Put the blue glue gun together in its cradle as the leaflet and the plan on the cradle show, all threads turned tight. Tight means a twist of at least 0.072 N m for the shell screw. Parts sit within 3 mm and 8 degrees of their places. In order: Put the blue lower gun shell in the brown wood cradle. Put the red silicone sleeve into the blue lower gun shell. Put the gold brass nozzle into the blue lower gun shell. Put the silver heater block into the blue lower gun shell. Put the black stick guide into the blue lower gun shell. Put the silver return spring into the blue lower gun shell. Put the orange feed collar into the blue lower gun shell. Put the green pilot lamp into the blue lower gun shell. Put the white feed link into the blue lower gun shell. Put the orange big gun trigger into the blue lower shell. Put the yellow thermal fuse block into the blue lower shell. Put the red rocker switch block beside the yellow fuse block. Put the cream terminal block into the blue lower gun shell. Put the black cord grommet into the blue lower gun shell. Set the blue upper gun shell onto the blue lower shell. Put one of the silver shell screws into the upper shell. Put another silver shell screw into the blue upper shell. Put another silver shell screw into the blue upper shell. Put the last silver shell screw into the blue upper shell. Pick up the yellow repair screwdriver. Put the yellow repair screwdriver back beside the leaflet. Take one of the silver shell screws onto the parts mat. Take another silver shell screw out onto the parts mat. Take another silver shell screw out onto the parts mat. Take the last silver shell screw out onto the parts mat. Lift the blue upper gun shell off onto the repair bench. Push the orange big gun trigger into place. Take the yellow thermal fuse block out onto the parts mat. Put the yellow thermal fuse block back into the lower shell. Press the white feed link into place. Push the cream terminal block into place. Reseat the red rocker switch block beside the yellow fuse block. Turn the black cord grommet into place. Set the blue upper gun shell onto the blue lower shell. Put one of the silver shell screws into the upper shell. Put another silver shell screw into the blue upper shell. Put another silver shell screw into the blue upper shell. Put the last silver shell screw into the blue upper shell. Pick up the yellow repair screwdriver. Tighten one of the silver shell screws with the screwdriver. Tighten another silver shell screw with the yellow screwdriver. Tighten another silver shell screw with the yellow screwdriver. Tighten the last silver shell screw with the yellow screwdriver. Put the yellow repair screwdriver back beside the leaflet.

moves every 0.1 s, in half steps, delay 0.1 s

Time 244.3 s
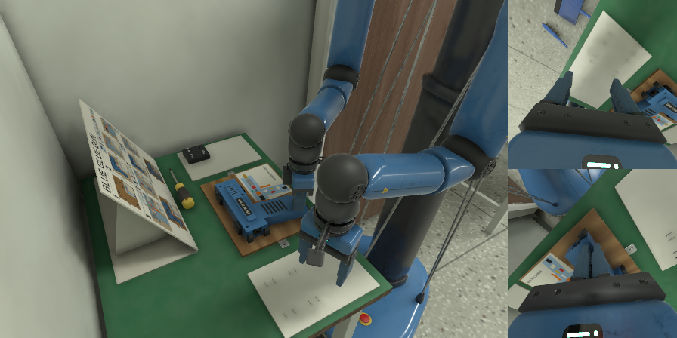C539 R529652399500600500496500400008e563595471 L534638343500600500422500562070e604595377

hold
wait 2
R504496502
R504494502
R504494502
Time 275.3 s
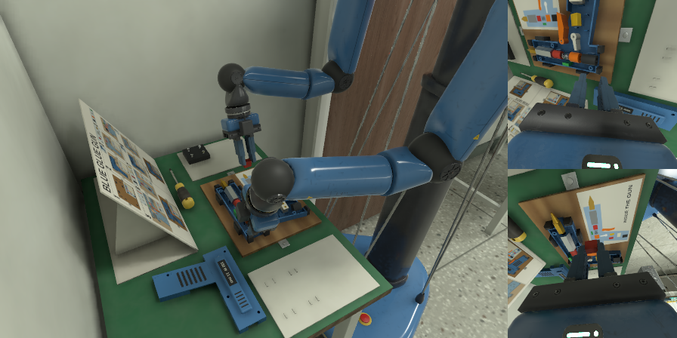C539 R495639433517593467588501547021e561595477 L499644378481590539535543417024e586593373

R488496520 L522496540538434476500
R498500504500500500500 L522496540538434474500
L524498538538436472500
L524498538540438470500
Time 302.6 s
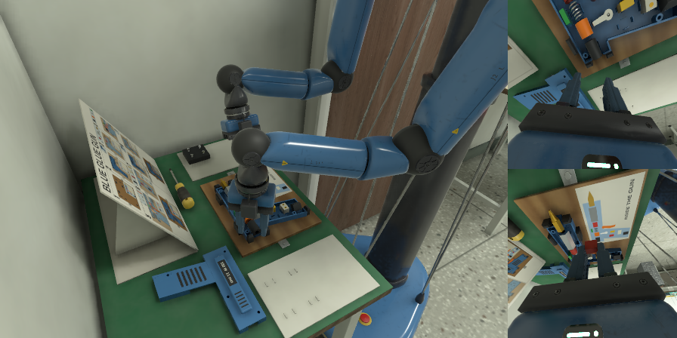C539 R497640428518592465589500546021e561595476 L498646372500600500600500491041e577591376

R545512414 L443508419500424502500
R545512412494500498500 L461520444498450502500
R543512414488500494500 L482532474498476500500
R537520428478500488500 L494522494
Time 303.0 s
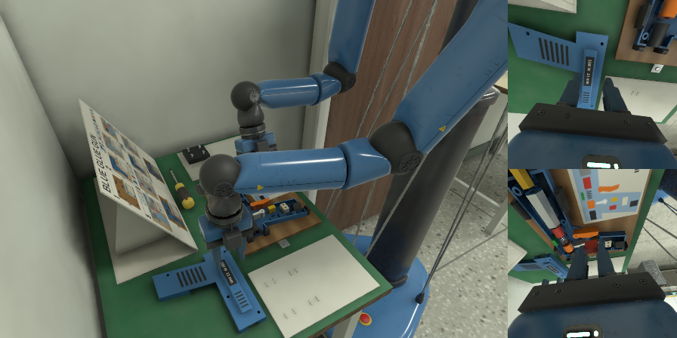C539 R507643408518591464588501547021e562595475 L486648354500600500590500543041e565585370

R530530448470500484500 L498506500
R516538472476502488500 L502500502500500502500
R504540492
R500526500498500500500
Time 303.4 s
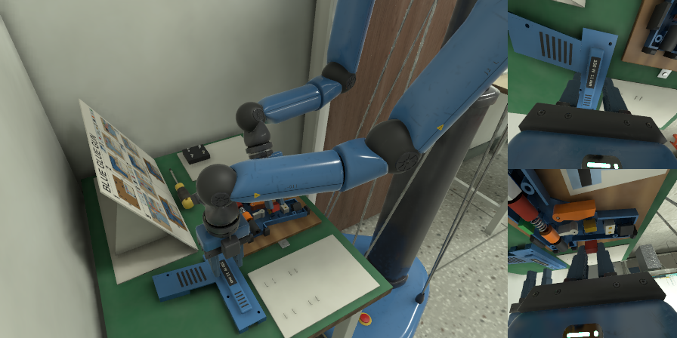C539 R514650396526582449589500546021e562595475 L486651353500600500588500547041e563584369

hold
hold
hold
hold
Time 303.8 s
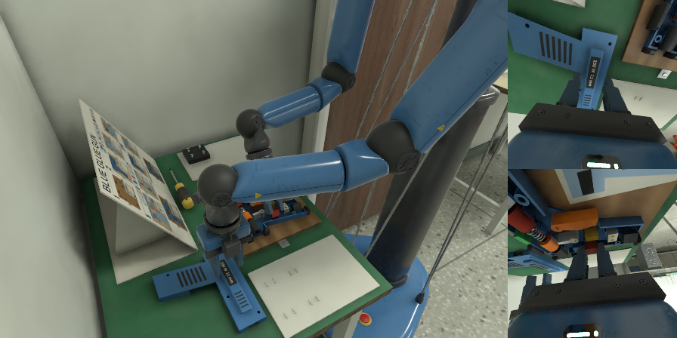C539 R514653396526582448589501546021e561595475 L486651353500600500588500547041e564584370

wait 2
R500504500
R500508502
R500508502
R500508500
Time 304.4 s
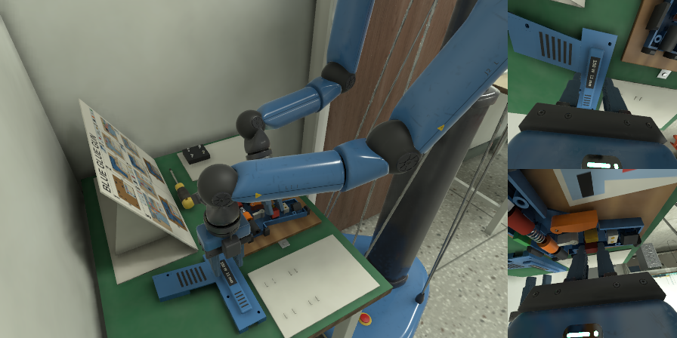C539 R514654396527582449589500546021e561595475 L486651353500600500588500547041e564584370

R500504500
R500502502502500500500
R500502502510500506500
R500502498518500510500
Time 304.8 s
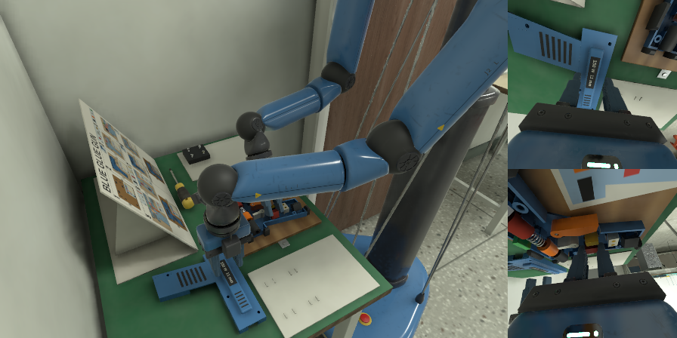C539 R514655397526582449589500546021e561595475 L486651354500600500588500547041e564584370

R502504496522500512500
R502504496522500512500
hold
R500500500504500502500
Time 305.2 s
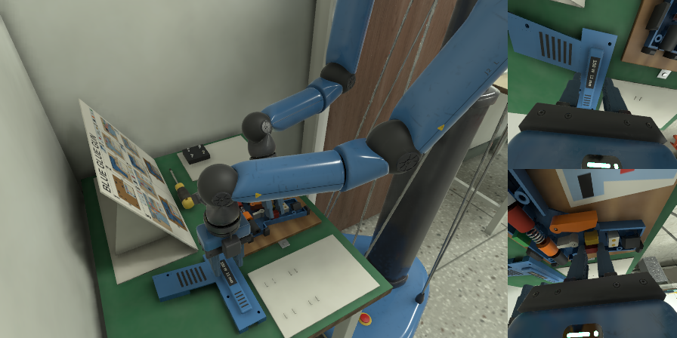C539 R514656396519591462589501546021e561595473 L486651354500600500588500547041e564584370

hold
hold
R500500500500500500510
R500500500500500500506
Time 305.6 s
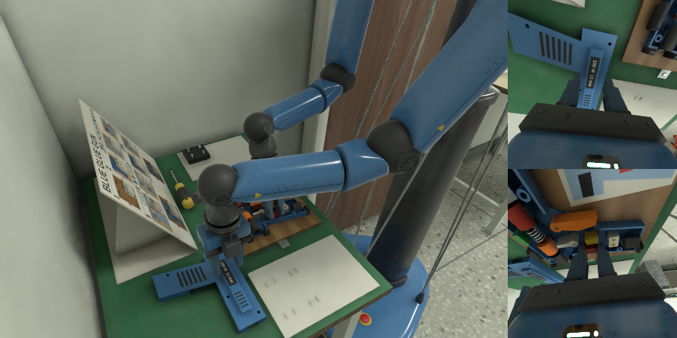C539 R514656396518592464589501546021e561595473 L486651354500600500588500547041e564584370

hold
hold
hold
hold
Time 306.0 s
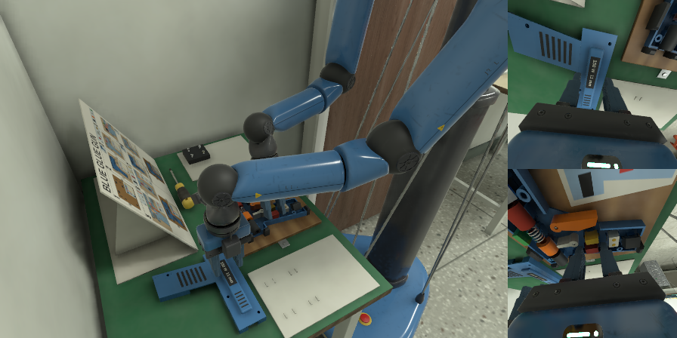C539 R514656396518592464589501546027e560595473 L486651353500600500588500547041e564584370

hold
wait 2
R502484500
R502466500500502498496
R502460502500510494500
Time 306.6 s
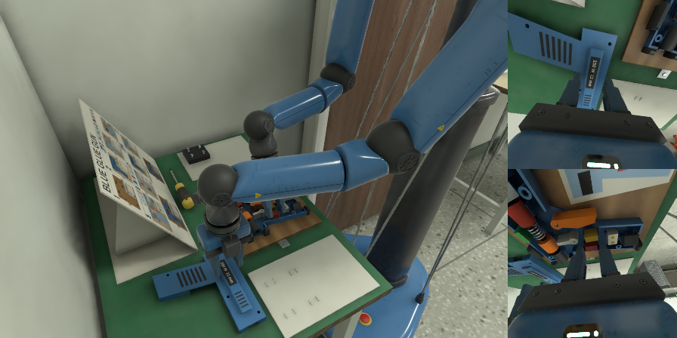C539 R514654396518591464589500546027e561595473 L486651353500600500588500547041e564584370

R506464506502520490500
R514480512506540478500
R520494518506560468500
R522500522506568464500
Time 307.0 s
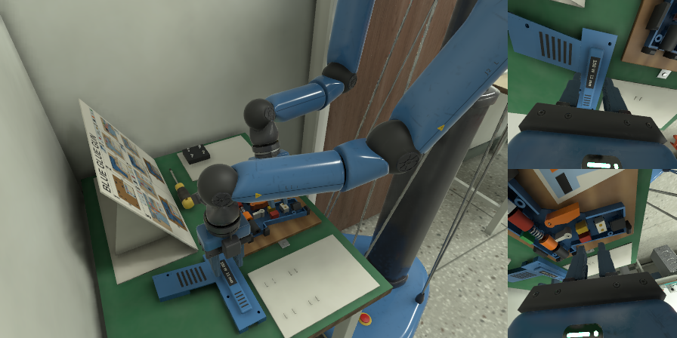C539 R516648398521590462596487523023e562595474 L486651353500600500588500547041e564584370

R520500520508570462500
R520500520508572460500
R520500520508572460500
R520500520508572462500
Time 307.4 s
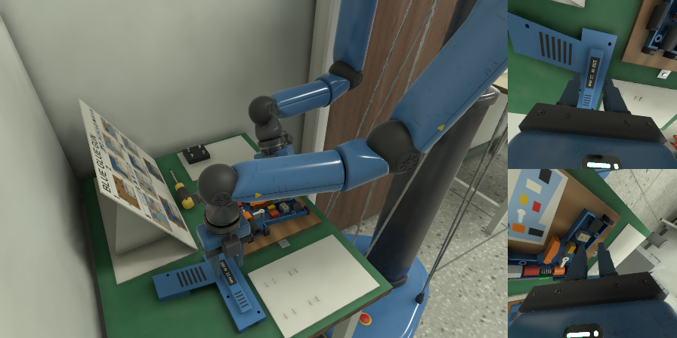C539 R521648403524586454587460470023e568595480 L486651354500600500588500547041e564584370

R520500520508572462500
R518500520506566466500
R516502516506556470500
R510512510504534480500
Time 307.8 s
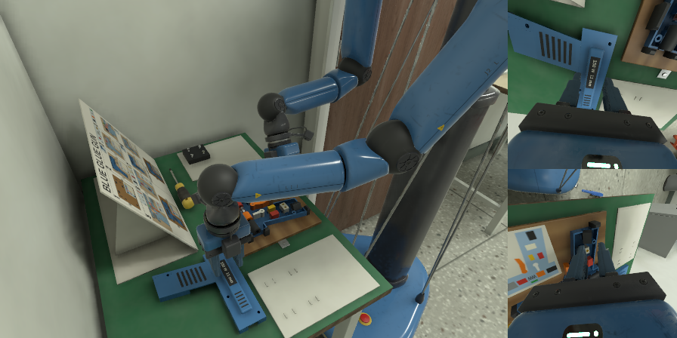C539 R525648407521582447546444432023e576595485 L486651354500600500588500547041e564584370

R502520504502514492500
R500516502
hold
hold
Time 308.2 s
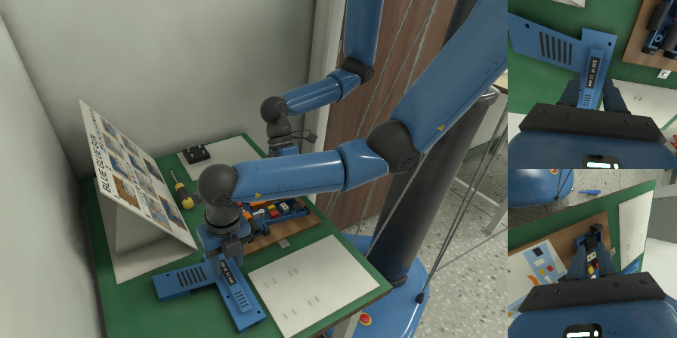C539 R526651408520582446535442426023e578594487 L486651353500600500588500547041e564584370

hold
hold
hold
hold
R502504496502500500500
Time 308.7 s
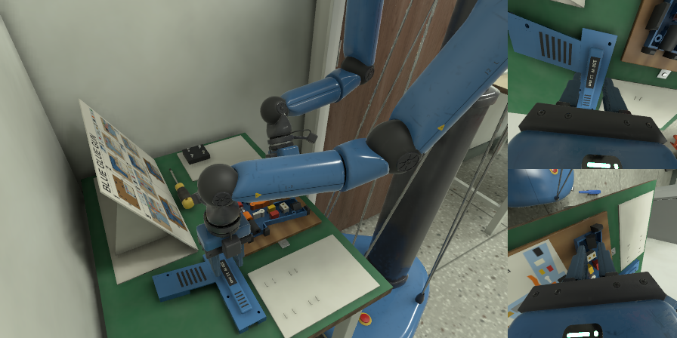C539 R526651408520582446535442426023e578594487 L486651354500600500588500547041e564584370

R502510494
R502512494502500500500
R504510494
R504510494
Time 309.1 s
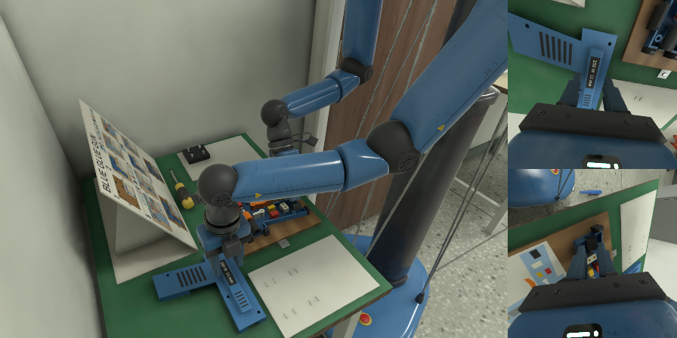C539 R526653407520582447535443425023e577594487 L486651354500600500588500547041e564584370

R502510494
R502510494
R502508494
hold
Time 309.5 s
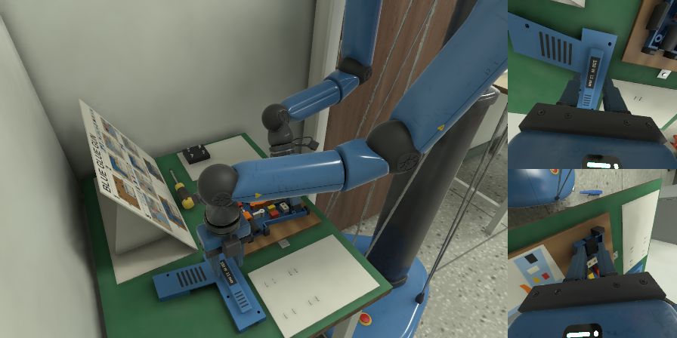C539 R527656406520582447535443425023e576594486 L486651354500600500588500547041e564584370

hold
hold
R500500500500500500487
hold
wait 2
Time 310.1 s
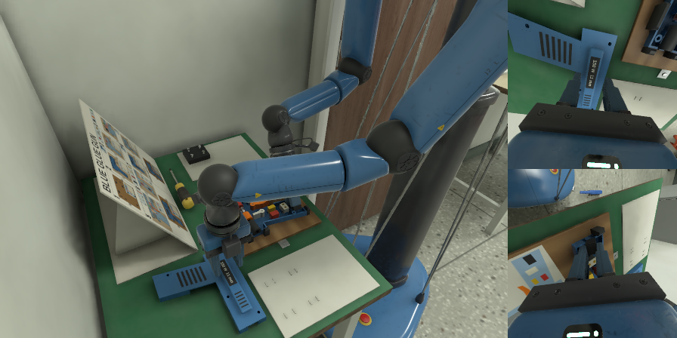C539 R527656405520582447535443425018e576595486 L486651354500600500588500547041e564584370

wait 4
R502496500
R502492500
R500488500
R500486500502498500500
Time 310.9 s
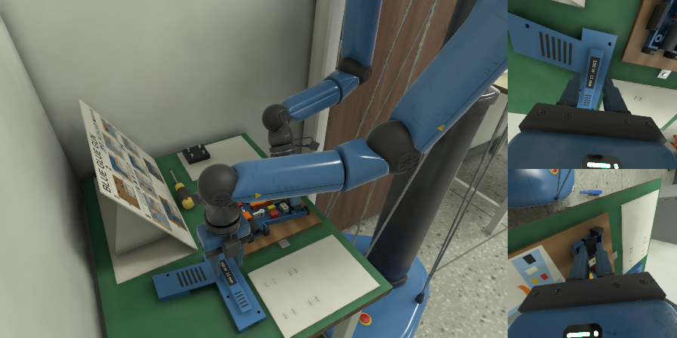C539 R527655405520582447535443425017e576594486 L486651354500600500588500547041e564584370

R500490500514496504500
R500496498528496510500
R500498498534494514500
R502500498536494516500
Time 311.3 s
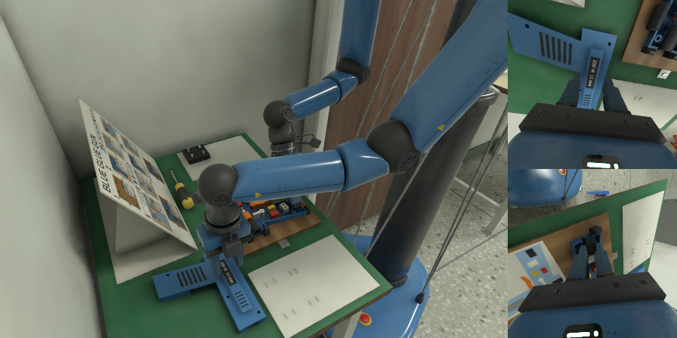C539 R527653405518588457538453420017e574595485 L486651354500600500588500547041e564584370

R500500498534494514500
R500500500528496510500
R500500500516498506500
hold
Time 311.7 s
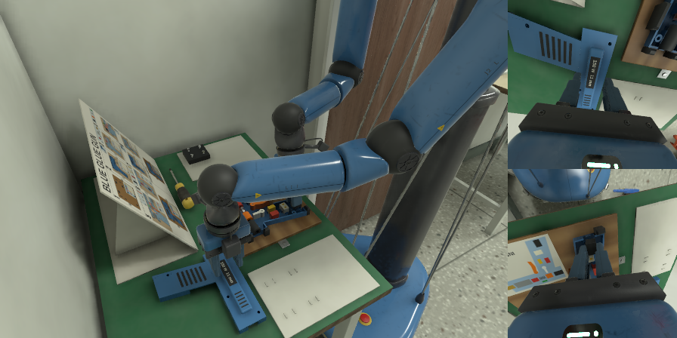C539 R527653405510598481545479414017e568595481 L486651353500600500588500547041e564584370

hold
R502500502
hold
hold
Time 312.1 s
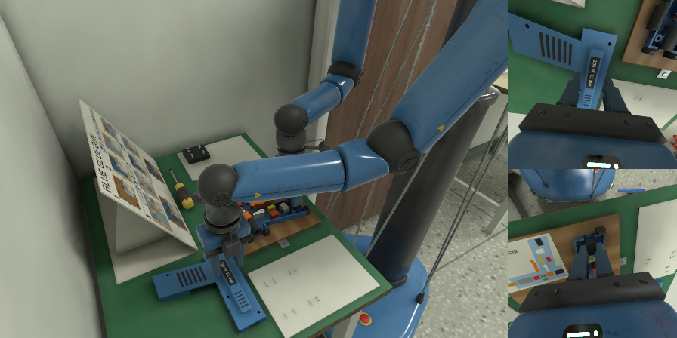C539 R527653405509598483546481413017e568595480 L486651354500600500588500547041e564584370

hold
R500502500
R502504502
R502506502
R500508500
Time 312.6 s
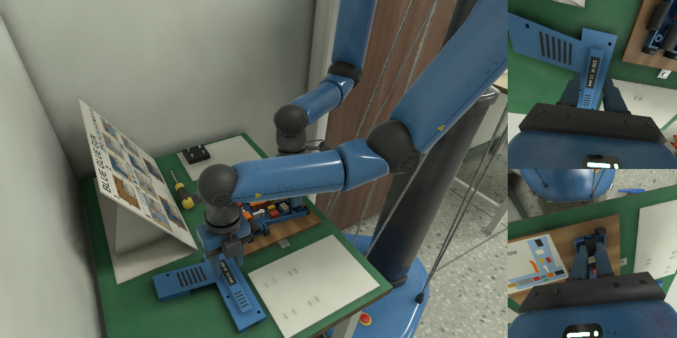C539 R527654405509598483546481413017e568595480 L486651353500600500588500547041e564584370

R498504500
R498502502502500502500
R498506502510500506500
R500508500518500510500
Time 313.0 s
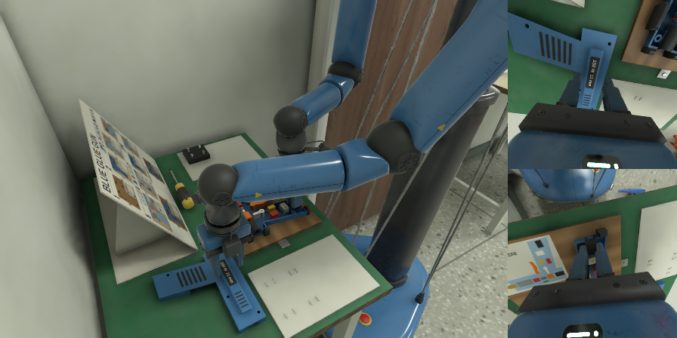C539 R527655405509598483546481413017e568595480 L486651354500600500588500547041e564584370

R502508498522500512500
R502508498520500510500
R502504500512500506500
hold
